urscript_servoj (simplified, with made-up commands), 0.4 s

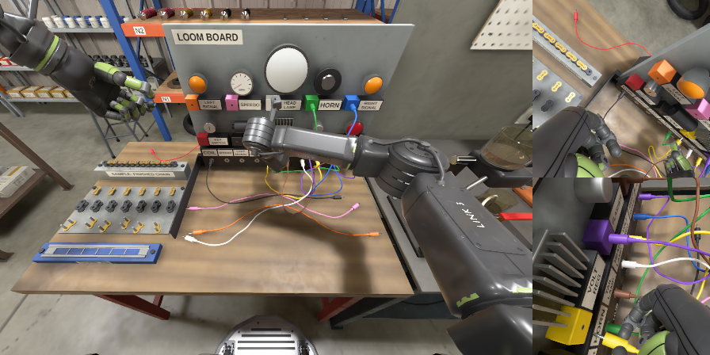R joints 82 11 -87 84 -132 94 5, 598 -4 116, 65 38 -66, 0 -86 -50, 1, tips 18 35 106, 19 56 108, 6 45 63, -10 43 56, -22 42 51. L joints 112 65 -82 101 -69 81 -65, 478 221 353, 9 -88 -46, -49 -44 75, 11, tips 18 -28 106, 17 -65 108, 7 -44 74, -10 -40 66, -22 -39 59. Torso joints 430. Base. Head 0 47. Camera 103 2 539, 68 0 -73, 0 -100 0
right: servoj([1.4393, 0.1907, -1.5174, 1.4694, -2.2998, 1.6342, 0.0821])
right: rq_move(252)
right: set_thumb([0.018, 0.035, 0.106])
right: set_index([0.019, 0.056, 0.108])
right: set_middle([0.006, 0.045, 0.063])
right: set_ring([-0.010, 0.043, 0.056])
right: set_little([-0.022, 0.042, 0.051])
left: servoj([1.9489, 1.1425, -1.4271, 1.7622, -1.2001, 1.4114, -1.1394])
left: rq_move(225)
left: set_thumb([0.018, -0.028, 0.106])
left: set_index([0.017, -0.065, 0.108])
left: set_middle([0.007, -0.044, 0.074])
left: set_ring([-0.010, -0.040, 0.066])
left: set_little([-0.022, -0.039, 0.059])
set_torso([0.430])
set_base([0.000, 0.000, 0.0000])
set_head([-0.0003, 0.8215])

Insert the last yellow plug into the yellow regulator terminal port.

right: servoj([1.4488, 0.1938, -1.5121, 1.4554, -2.2926, 1.6295, 0.0643])
right: rq_move(255)
right: set_thumb([0.019, 0.044, 0.102])
right: set_index([0.020, 0.048, 0.104])
right: set_middle([0.006, 0.046, 0.063])
right: set_ring([-0.011, 0.043, 0.056])
left: set_little([-0.021, -0.039, 0.060])
set_base([0.000, 0.000, -0.0002])
set_head([0.0019, 0.8215])
